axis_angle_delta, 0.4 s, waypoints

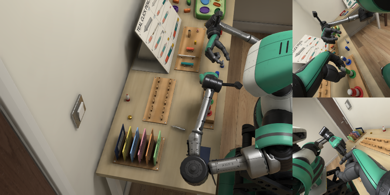R 304 -263 171, -71 65 -26, 68 73 -1, 12, tips 15 28 125, 15 67 126, 6 43 74, -10 40 66, -21 40 59. L 344 -122 119, 3 -9 -100, -10 99 -9, 8, tips 15 -36 124, 24 -59 126, 7 -59 125, -10 -43 56, -22 -42 51. Base. Camera 352 859 1298, 18 -60 -78, -98 -21 -6

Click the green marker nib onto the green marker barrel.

right position: 0.0 0.0 0.0; gripper: 1.1; thumb: 0.0 0.0 0.0; index: 0.0 0.0 0.0; middle: 0.0 -0.1 0.0; ring: 0.0 0.0 0.0; little: 0.0 0.0 -0.1
left position: 0.0 0.0 -0.9; gripper: 0.0; thumb: 0.2 -1.2 -0.4; index: -0.1 0.8 -0.2; middle: 0.0 0.5 -0.2; ring: 0.0 0.1 0.0; little: 0.0 0.0 0.0
base: 0.0 0.0 0.0
